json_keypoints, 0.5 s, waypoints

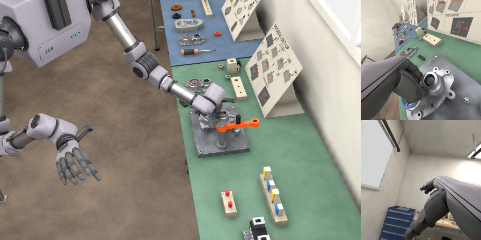R 569 -331 465, 88 -15 -44, 32 -50 80, 96, tips 15 -12 123, 26 105 124, 5 106 125, -16 106 122, -40 102 103. L 448 433 82, 1 -1 -100, 65 -76 2, 20, tips 17 -31 124, 22 -62 125, 5 -69 125, -13 -76 122, -33 -70 110. Base. Camera 1291 -741 1333, -50 56 -66, 78 62 -7
{"right": {"points": [462.6, -312.6, 517.6, 550.3, -301.7, 417.9, 586.9, -360.1, 511.2], "thumb": [15.0, -12.1, 123.1], "index": [25.9, 105.4, 124.4], "middle": [5.0, 106.3, 125.3], "ring": [-16.1, 106.2, 121.7], "little": [-39.7, 102.0, 103.2]}, "left": {"points": [446.6, 434.7, 202.0, 461.0, 418.4, 82.3, 435.2, 448.5, 81.7], "thumb": [16.7, -30.6, 123.7], "index": [21.8, -62.0, 125.3], "middle": [5.0, -68.6, 124.6], "ring": [-13.4, -76.0, 121.7], "little": [-32.9, -70.2, 109.5]}, "base": [0.0, 0.0, 0.000]}

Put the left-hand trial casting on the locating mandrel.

{"right": {"points": [462.7, -312.7, 517.6, 550.4, -301.5, 417.9, 587.2, -359.9, 511.2]}, "left": {"points": [447.6, 435.1, 197.0, 457.2, 424.0, 77.2, 440.9, 443.2, 76.8], "thumb": [17.2, -58.9, 111.7], "index": [19.9, -44.2, 118.4], "middle": [5.0, -62.9, 122.4], "ring": [-13.4, -71.8, 121.3], "little": [-33.1, -68.1, 109.5]}, "base": [0.0, 0.1, 0.000]}
